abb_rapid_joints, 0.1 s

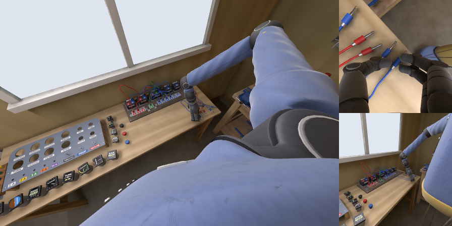R joints 88 49 -133 109 -71 -7 10, 491 -462 18, -32 -26 -91, -74 67 7, 17, tips 0 -20 159, 15 19 160, -15 19 160. Torso joints 917. Base. Head -24 57. Camera 121 -37 870, 50 -22 -84, -40 -92 0
MoveAbsJ [88.3,49.5,-133.4,108.8,-70.9,-7.3,9.7], vmax, fine, tool0;
g_MoveTo 16.5;
Set_thumb [0.0,-20.2,158.9];
Set_index [15.2,18.7,160.0];
Set_middle [-15.2,18.9,159.9];
Set_torso [917.4];
Set_base [0.0,0.0,0.0];
Set_head [-23.5,56.6];

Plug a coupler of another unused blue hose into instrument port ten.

MoveAbsJ [87.9,49.3,-133.3,108.5,-70.6,-7.6,9.7], vmax, fine, tool0;
Set_thumb [0.0,-20.7,158.8];
Set_index [15.2,19.0,159.7];
Set_middle [-15.2,18.9,159.6];
Set_head [-23.4,56.6];
